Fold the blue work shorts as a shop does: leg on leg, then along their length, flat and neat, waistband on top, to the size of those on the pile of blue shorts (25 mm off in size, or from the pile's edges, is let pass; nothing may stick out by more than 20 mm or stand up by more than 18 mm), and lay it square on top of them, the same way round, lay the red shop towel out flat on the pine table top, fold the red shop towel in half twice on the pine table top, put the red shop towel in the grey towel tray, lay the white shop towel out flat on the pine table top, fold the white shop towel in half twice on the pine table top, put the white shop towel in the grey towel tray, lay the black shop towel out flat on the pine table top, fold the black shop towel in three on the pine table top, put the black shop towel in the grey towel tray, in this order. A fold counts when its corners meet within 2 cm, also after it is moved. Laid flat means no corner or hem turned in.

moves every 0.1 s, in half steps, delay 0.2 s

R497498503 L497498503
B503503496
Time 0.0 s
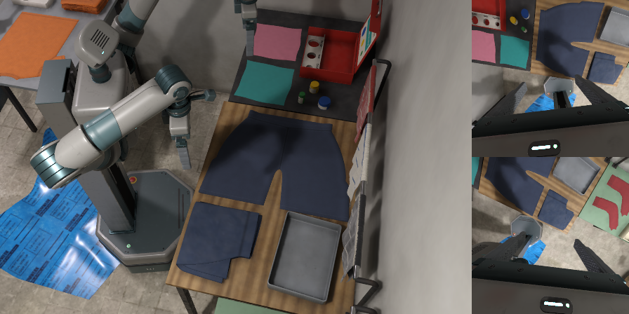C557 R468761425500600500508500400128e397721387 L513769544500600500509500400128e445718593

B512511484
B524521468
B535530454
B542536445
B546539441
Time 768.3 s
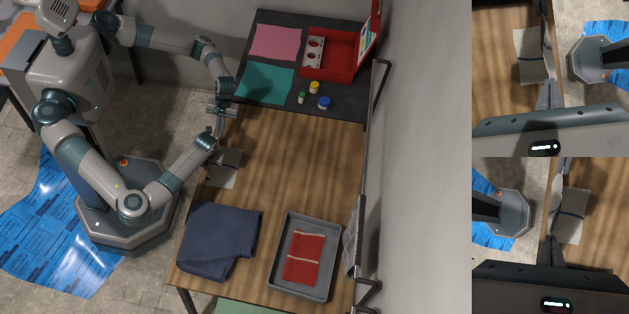C557 R472885483492597523597513479003e420814405 L482886525483597482403487521002e461841612

R525530491502500512500 L527532490504500512500
R525530491502500512500 L527532490502500512500
R527532490502500512500 L527532490502500512500
R527532490502500512500 L527530492502500512500
R525530493502500514500 L529528490504500514500
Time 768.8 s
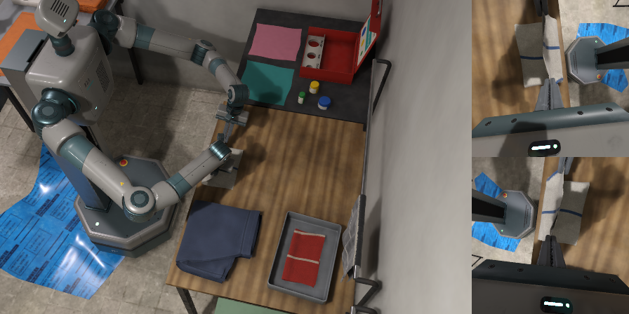C557 R478892480484595525595522479003e423818410 L489893523474595484405478521002e462842605

R525528491502500516500 L529528492504500514500
R527528492504500516500 L529528490504500516500
R527528490504500518500 L529528492504498518500
R527528492504500518500 L529528490504498518500
R527526492502500518500 L529526490504500518500
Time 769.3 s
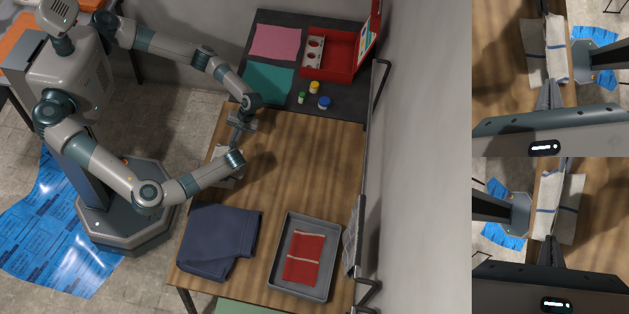C557 R484899478473592527592533480003e429822419 L495899521464592487408467520002e464840594

R527526492502500516500 L529526490504500514500
R529524492502500512500 L529524492504500512500
R525520493501500508500 L526518495503500508500
R520512495501500506500 L520514497503500506500
R510506497 L510506499
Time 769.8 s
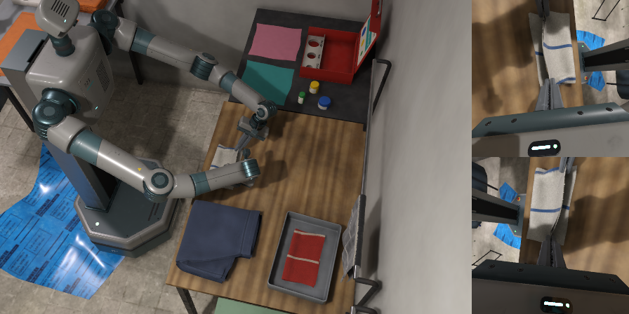C557 R490904477463588530588544481003e435825433 L502905518453588489412456519002e465834577

hold
L496498503500500500500
hold
hold
hold
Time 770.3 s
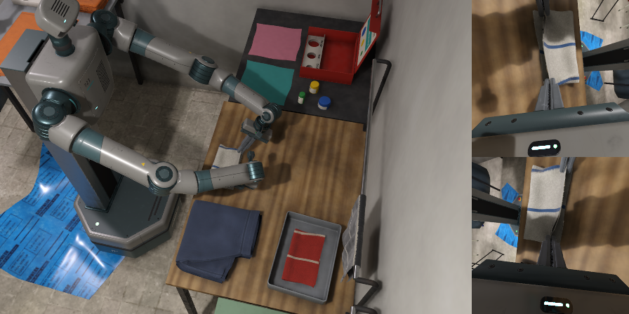C557 R492905476461587530587545482003e437825437 L503906518452587489413455519002e465832572

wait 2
L494496503
R494496501 L492496503
hold
L494496503
R496498503500500502500
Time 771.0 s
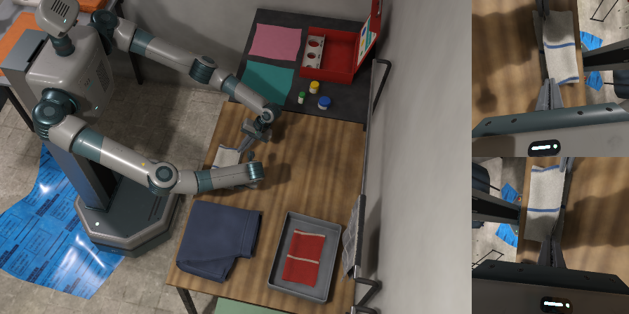C557 R492905476461587530587545481003e437825436 L503906518452587489413455519002e465833573

hold
hold
hold
hold
R500496498
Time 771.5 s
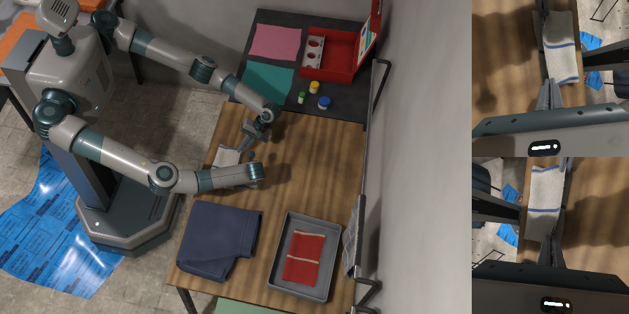C557 R492905476461587530587546481003e437825438 L503906518452587489413455519002e465832573

R504496497
R508498497 L496498503
R508498499
hold
hold
L496496503
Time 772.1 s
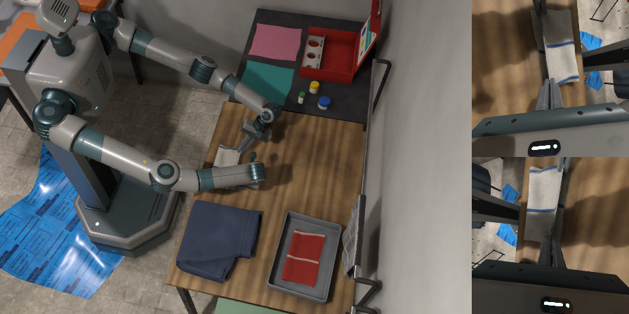C557 R494905476461587530587546481003e438825440 L503906518452587489413455519002e465832573

hold
hold
hold
R496496501500500498510 L496496501500500498510
R496494501500500498515 L496494501500500498515
R498494500499500496500
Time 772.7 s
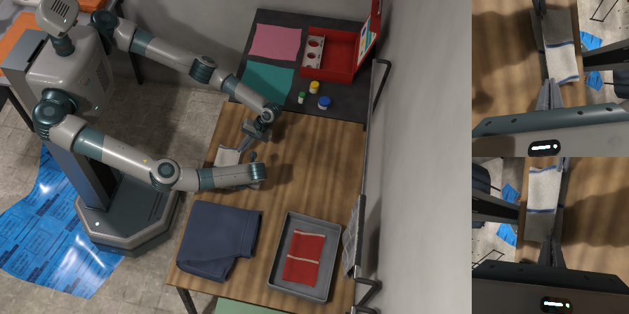C557 R494905476461587530587546481013e438825440 L504906518452587489413455519011e465832573

R498494500 L496494503500500498500
hold
hold
hold
hold
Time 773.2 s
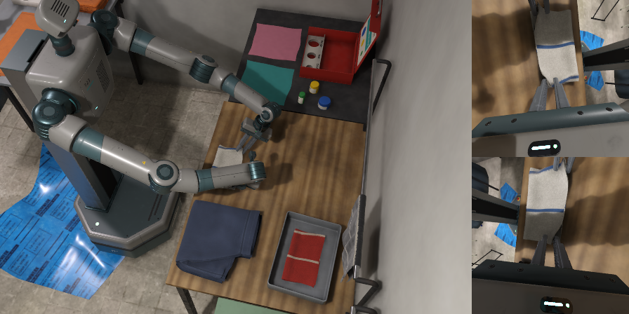C557 R494905476462588530588544481018e438824438 L504905518453588489412456519017e465833574

R502492500497500496500 L502492500499500496500
R508484499497500492500 L508484499497500492500
R514474498496500488500e502480488 L514474498496500488500
R516466496498500486500e501474480 L516466496496500486500
R516462496496500482500 L514462496496500482500
R514458498495500478500 L512458496495500478500
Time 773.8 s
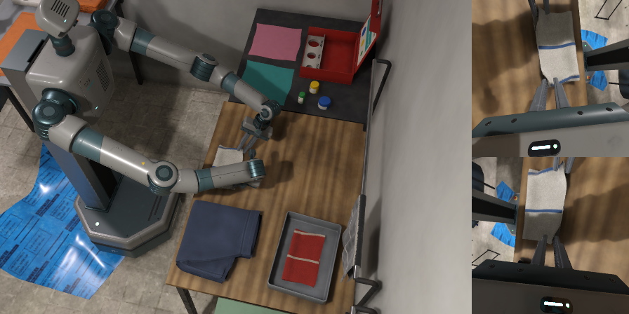C557 R496902475467590528590539481018e437822435 L506902518458590488410461520017e466833578

R510458499495500476500 L508456499495500476500
R506456499497500476500 L506456501495500476500
R504462499497500480500 L504464501496500482500
R502470500498500486500 L502472500496500486500
hold
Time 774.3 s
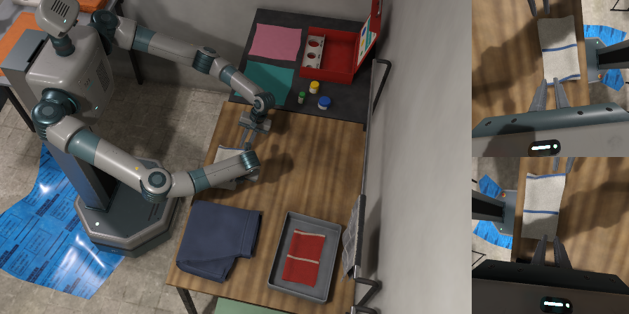C557 R499893474483595525595523480018e433816424 L508893517474595485405477521017e467833589

L500490500
hold
hold
hold
hold
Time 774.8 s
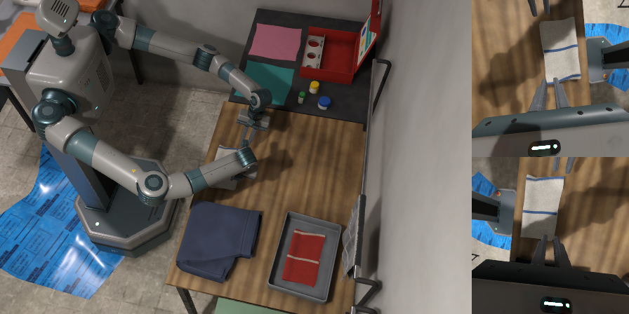C557 R499892474484596525596521480018e433815422 L509892517476596484404479521017e467833590

hold
L500500502
hold
hold
L498498500
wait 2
R493500505499500496500 L490500497499500496500
R485502512497500492496 L479502495499500492496
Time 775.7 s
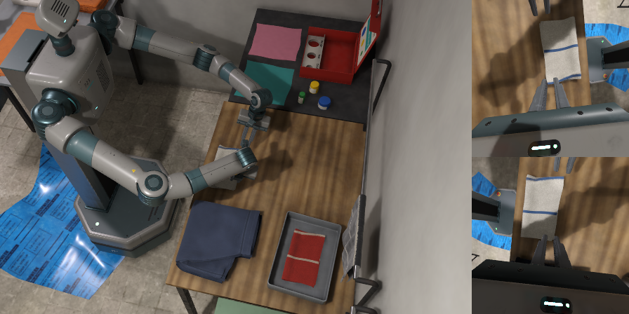C557 R499892474484596525596521480018e433815422 L509892517476596484404479521017e467833590

R474506518496500488500 L466506490496500488500
R465510523496500486500 L456508488496500486500e488524534
R459514526498500484500 L450514486496500484500
R457516526498500484500 L448518491496500484500
R457520526498500484500 L450522490496500486500
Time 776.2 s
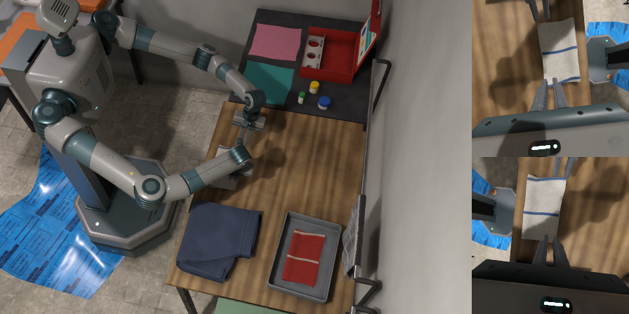C557 R495893477490597523597514479014e429816417 L504893515482597483403486521013e465837596

R458522522498500486500e478512475 L453524492496500488500
R458526520498500488500e481510478 L453526492496500488500
R460528517499500490500e482514482 L453528496497500490500
R466524517499500492500 L461524497497500492500
R473520512499500494500 L469520498499500494500
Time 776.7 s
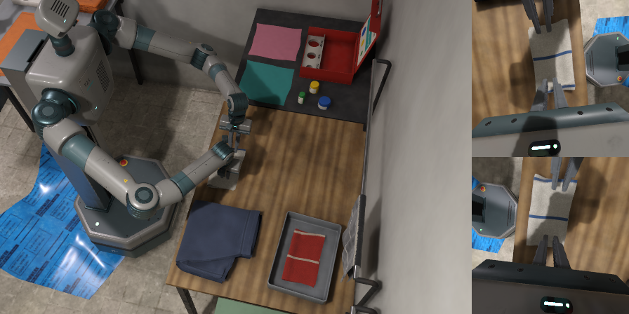C557 R486899482502598521598503479014e424818410 L493899513493598480402497521013e461844603

R483512508499500496500 L484512500499500496500
hold
hold
R498498500
hold
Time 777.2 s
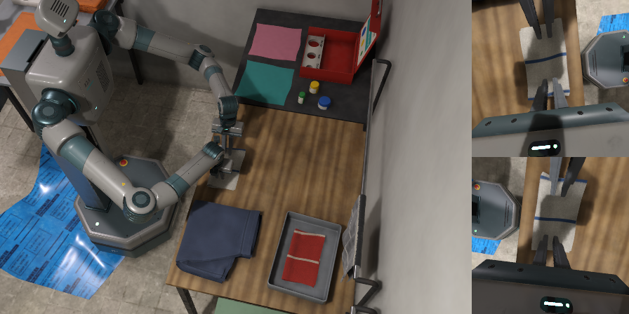C557 R483902484504598520598500479014e422820409 L490902513496598480402500521013e459847604

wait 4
R500498500
hold
hold
hold
R498504502 L498502500
R498510502 L498508500
R498518500 L498518500
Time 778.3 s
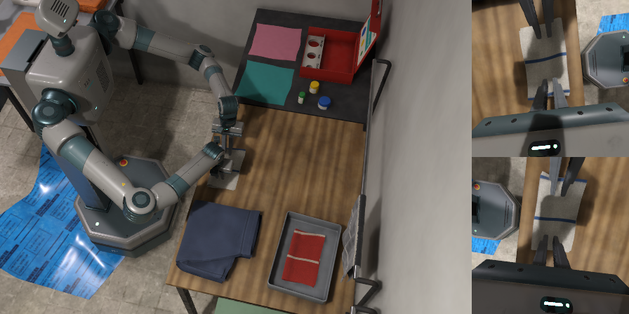C557 R483902483504598520598500479014e422820409 L490902513495598480402500521013e459847604

R498522500 L498524500
R496526501 L496526501
R496526503 L496526503
R498522500 L498522502
R498516500 L498518502
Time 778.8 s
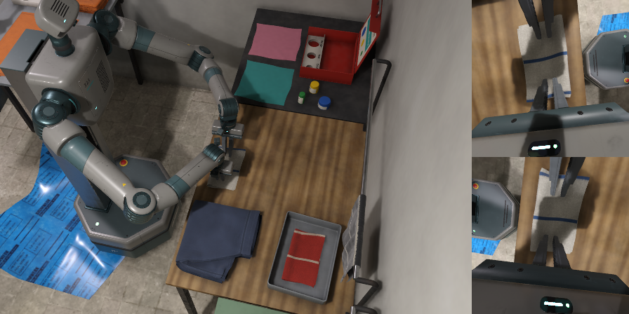C557 R483906483504598521598500479014e422823410 L490906513495598480402500521013e458849604

R498510500
R498504502
R498500502500500500497 L498500500500500500497
hold
hold
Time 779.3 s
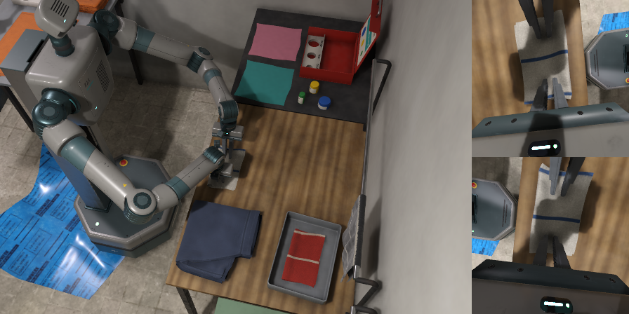C557 R483909483505598520598500479014e421824410 L490909513495598480402500521012e457850604

hold
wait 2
R490500501 L490500501
R482500504 L482500504
R471500506 L471500506
R461500509 L461500509
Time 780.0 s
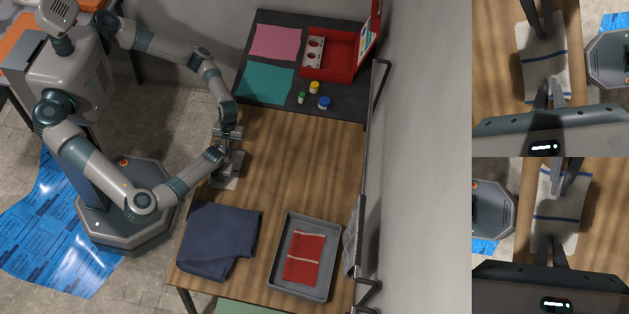C557 R482909484504598520598500479011e421825410 L489909513495598480402500521011e457850605

R455500510 L457500510
R455500510 L455500512
R455500510 L453500510
R455500510 L453500510
R453500510e490500489 L453500510
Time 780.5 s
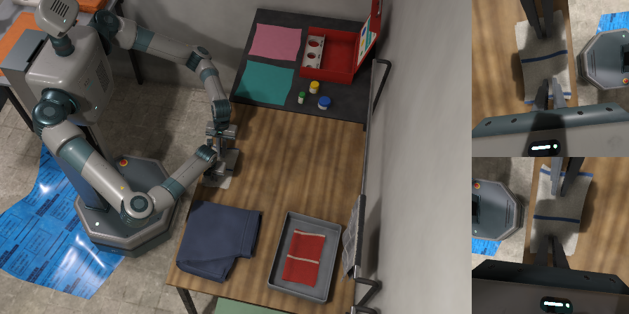C557 R474909485505598520598500479011e418825407 L481909515496598480402500521011e455852608

R455500510 L455500512
R461500507 L461500509
R471500506 L471500508
R482500504 L480500505
hold
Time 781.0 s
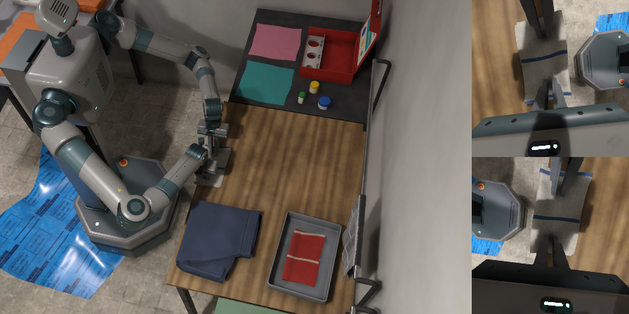C557 R466909487505598520598500479011e416825405 L473909517496598480402500521011e453854612

hold
hold
R496486501500500498500 L498486502500500498500
R496470499499500494500 L498470502499500494500
R493448495496500488500 L499448508498500488500
R489436491496500482507 L494436513496500482507
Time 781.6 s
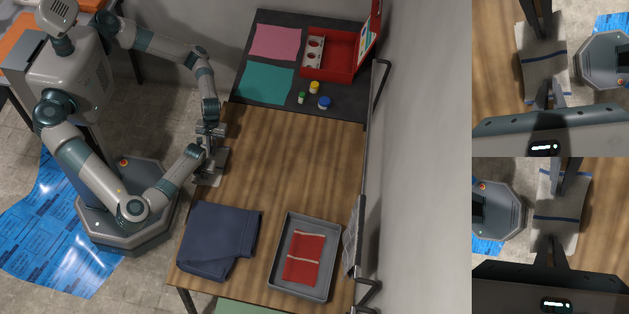C557 R465908487505598520598499479011e415825404 L472909517496598480402500521010e453854612

R475442491493500475500 L481444521495500474500
R459460493492500467505 L465460525492500467509
R443476495491500463500 L450476531493500463500
R433484499493500463506 L442484532493500461507
R434492501493500461500 L442492532493500461500
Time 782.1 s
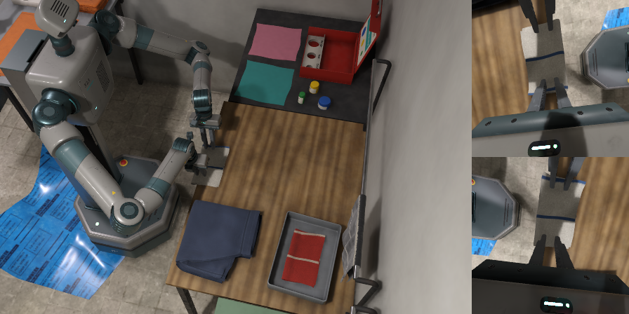C557 R461898485521596516596483479023e410822398 L469898520512596476404517521022e452853620

R437500500493500459507 L443500530491500459507
R446514501490500457500 L451514527491500459500
R452526502490500457507e456574504 L456526522490500457507
R458538504490500455500e451584511 L462540519490500457500
R464544503490500455507 L466546517490500455507
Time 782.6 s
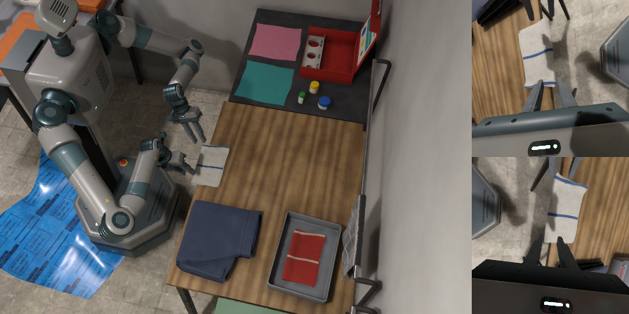C557 R448898485548587511587455481043e401833395 L458898526539587470413546519043e442861628

R470544502490500455500 L472546514490500455500
R476538503490500455504 L477540511490500455504
R484528502492500455500 L485528508490500455500
R490520501492500455504 L491520505490502455504e444532519
R494514503490500455500e460556521 L494514503490500455500e451528514
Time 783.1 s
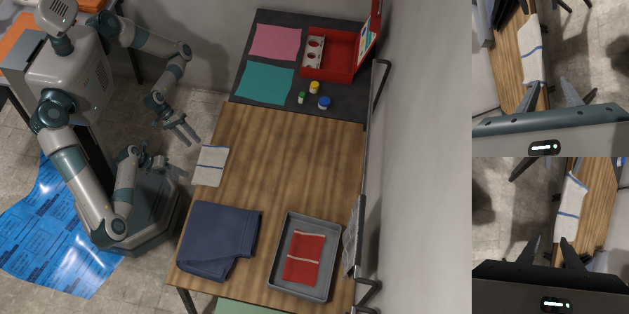C557 R442907485572569505569429485054e389851399 L452907529564569465431571514054e426871635

R496512503490500455504e467552525 L496512503490500455503
R496508503490500455500e469546526 L496508501490500455500
R496508501490500455503e469544524 L496506501490500455504
R496504503490500455500e473542526 L496504501492500455500
R500502502490500455500 L498504500490500455500
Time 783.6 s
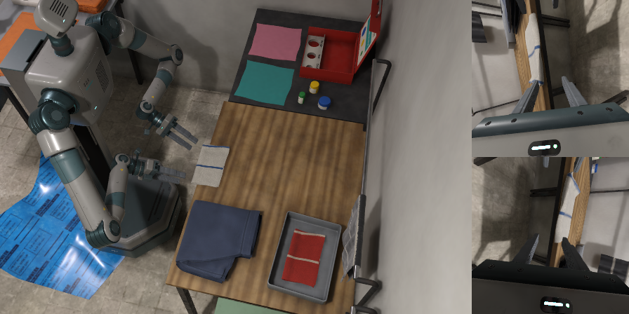C557 R441911486590543501543410491065e381862403 L451911530582543461457590509065e416876638

R514496500490500455500 L513498494490502455500
R530492498490500457500 L529492488490502457500
R540488497493500465500e515512522 L538486485493502465500
R540486495495500474500 L537486487495500474500
R526488497 L525488493
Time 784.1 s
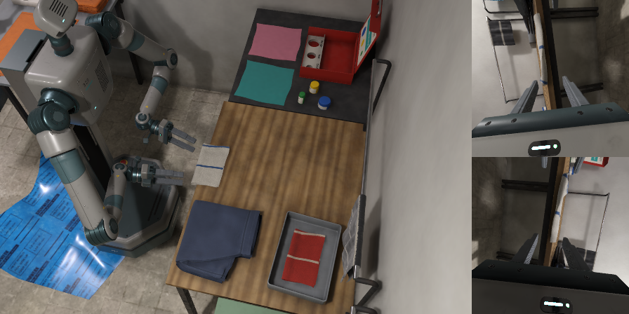C557 R445910485599510499510401498065e379868409 L454911528591510459490599502065e412880635

R512494498
R502498500500500498500 L502496500500500498500
hold
hold
R498498500
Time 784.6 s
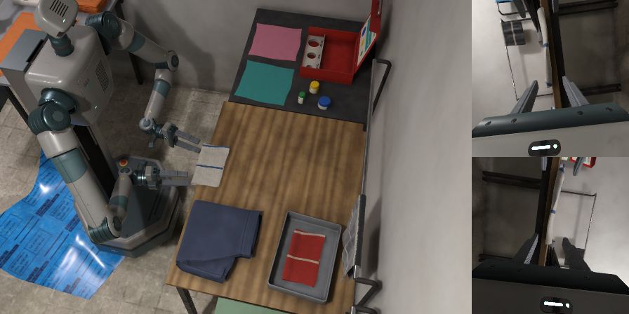C557 R448909485600504499504400499065e381868410 L457909527591504459496600501065e413880634

hold
R500498500500500500496 L500498500500500500495
R514498496 L514498496
R527498492500500500495 L527498490500500500495
R541498489 L540498485e526494484
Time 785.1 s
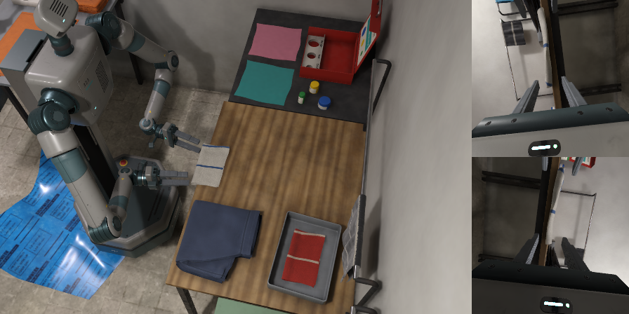C557 R449909485600504499504400499056e381868410 L459909527591504459496600501055e413880633

R543498488 L540498483e528492482
R531496494 L529498488
hold
L502498500
hold
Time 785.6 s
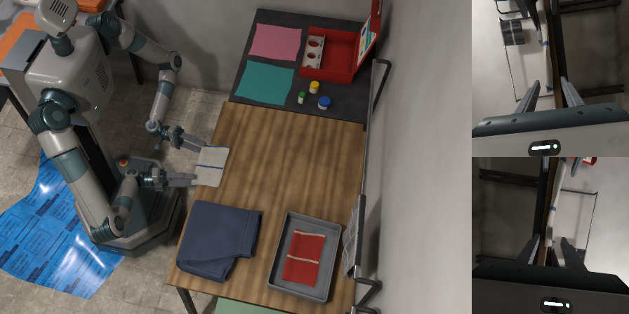C557 R456909483600504499504400499056e384866409 L465909524591504459496600501055e418879631

R498498500
L500498500
hold
hold
L500498500
hold
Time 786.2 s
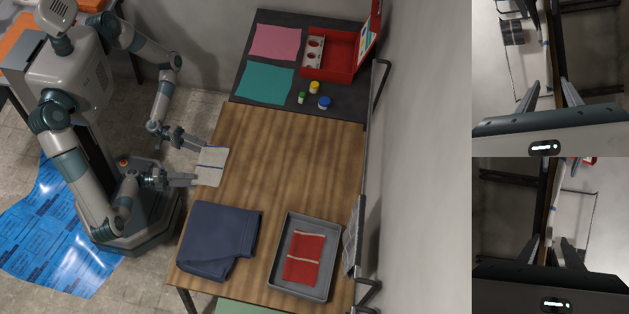C557 R456909483600504499504400499056e384866409 L465909524591504459496600501055e418879631

hold
R498498500500500500489 L498498500500500500489
hold
L498498500
hold
R500498500500500500489 L500500500500500498489
hold
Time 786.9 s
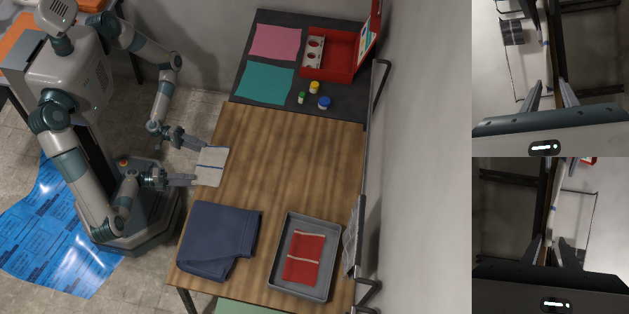C557 R456909483600504499504400499045e384866409 L465909524591504459496600501044e418879631

hold
L498498500
R498498502500500498489 L498498500500500500489
hold
R498498502500500500489 L498498500500500500489
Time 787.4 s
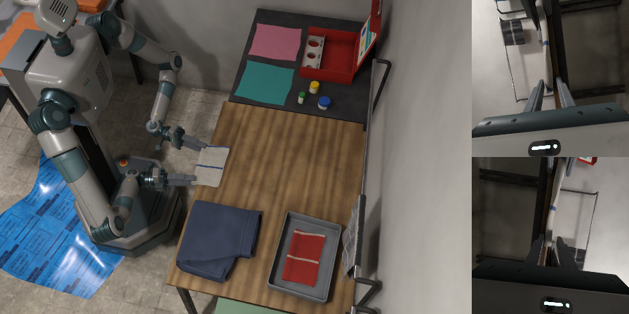C557 R456909483600504499504400499023e384866409 L465909524591503459497600501022e418879631

hold
R500498500500500500497 L500498500
hold
R500498500500500500495 L500498500500500500494
L498498502500500500494
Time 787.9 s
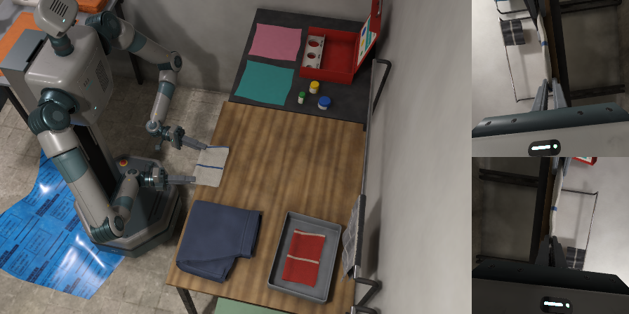C557 R456909483600503499503400499005e384866409 L466909524591503459497600501004e418879631

L498498502
hold
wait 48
R502494500501500506500 L502494500501500508500
R504486497502500516500e512478482 L506486499504500516500
R512476496506500527500e520462471 L512474498506500527500
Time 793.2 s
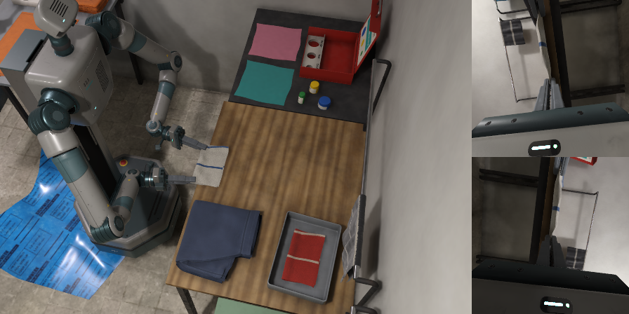C557 R456909483600504499504400499005e384866409 L466909524591503459497600501004e418879631

R516466496507500535500e526448464 L518466496509500535500
R522460495509500539500e529440462 L522460495509500541500
R524456495509500541500 L526456495508500543500
R527452494510500543500 L527452494508500543500
R530448496510500543500 L529446494508500543500
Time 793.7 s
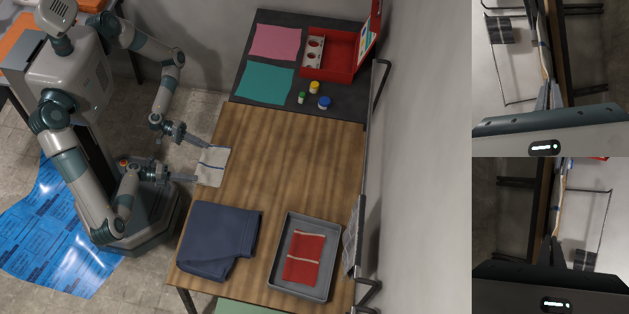C557 R459904482597525500525403495004e389856402 L469904523588525460475597506004e425873633

R536442495510498543500 L533442492510500543500
R537438493510498543500e555400473 L537438491510500543500
R543436490510500543500e559392476 L541436491509500541500
R543434490507500541500e558388480 L545434490509500541500
R547434490507500541500 L547434490509500539500
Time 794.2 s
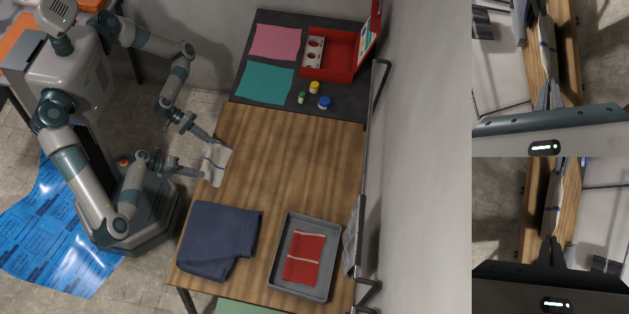C557 R467893480585553503553416489004e398838396 L476893522576553462447584511004e440862630

R547434490507500539500 L549434489509500539500
R551434487508500533500 L549434488506500533500e567420473
R553434487508500527500 L551434485506500527500
R554434485505500524500 L554434483503500524500
R556436482505500520500 L556434481503500520500
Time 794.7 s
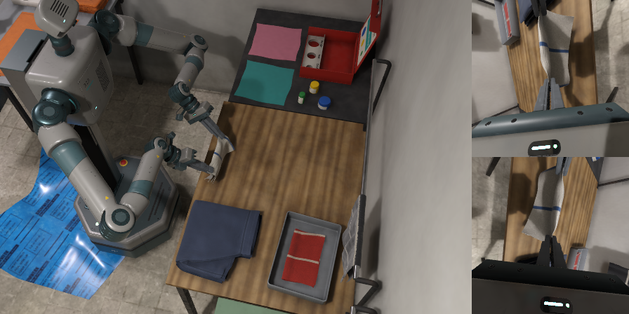C557 R478879478568573506573433485004e407816393 L487880519559573466427566516004e455846624

R558436480505500520500 L558436478503500520500
R560440478505500520500 L560440478505500520500
R563444475505500520500 L563444475505500520500
R565452473505500522500 L567450473505500520500
R571462470504500518500 L571462470502500518500
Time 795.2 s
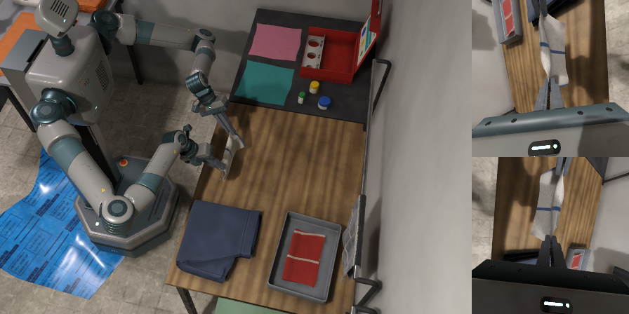C557 R490867474556582509582446483004e411802394 L499867515547582469418554518004e464834617

R576470468504500514500e529468524 L574472468502500514500
R578480463501502510500 L576480466502500512500
R576484464501502510500 L576484462501500508500
R562488468501500508500 L564486467501500506500
R547492474501500506500 L547492474501500504500
